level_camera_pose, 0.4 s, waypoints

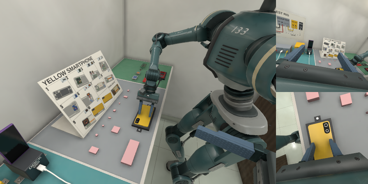R 67 514 531, -12 92 -37, -95 0 30, 47. L 84 177 88, -84 7 54, 54 -5 84, 110. Base. Camera 546, 3 58 82, 100 -6 0
R517628383488592463405500530047 L521544272416507554554495584110 B500500500

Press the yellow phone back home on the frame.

R517628383489593465405500530047
